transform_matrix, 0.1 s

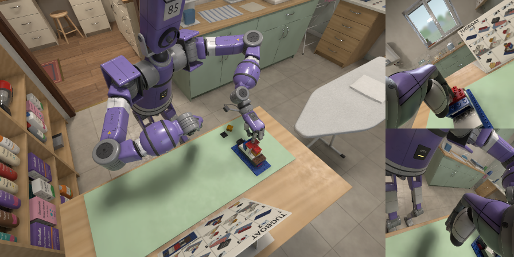R 331 -59 1002, 0 0 -100, -46 89 0, 0, tips 22 44 81, 17 48 125, 6 43 74, -10 40 66. L 562 106 991, 31 -13 -94, -92 20 -33, 0, tips 21 -44 80, 18 -47 124, 6 -44 75, -10 -40 67. Base. Camera 733 -429 1729, -45 42 -79, 71 71 -3
right matrix: -0.886 -0.463 -0.004 0.331 -0.463 0.886 0.000 -0.059 0.003 0.002 -1.000 1.002; gripper: 0.000; thumb: 0.022 0.044 0.081; index: 0.017 0.048 0.125; middle: 0.006 0.043 0.074; ring: -0.010 0.040 0.066
left matrix: -0.231 -0.922 0.311 0.562 -0.971 0.198 -0.135 0.106 0.063 -0.333 -0.941 0.991; gripper: 0.000; thumb: 0.021 -0.044 0.080; index: 0.018 -0.047 0.124; middle: 0.006 -0.044 0.075; ring: -0.010 -0.040 0.067
base: 0.000 0.000 0.000

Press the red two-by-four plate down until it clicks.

right matrix: -0.886 -0.463 -0.004 0.331 -0.463 0.886 0.000 -0.059 0.003 0.002 -1.000 1.001; thumb: 0.021 0.045 0.081; index: 0.017 0.048 0.126; ring: -0.010 0.041 0.067
left matrix: -0.231 -0.922 0.310 0.562 -0.971 0.198 -0.135 0.106 0.063 -0.332 -0.941 0.976; index: 0.017 -0.047 0.124; middle: 0.006 -0.043 0.075
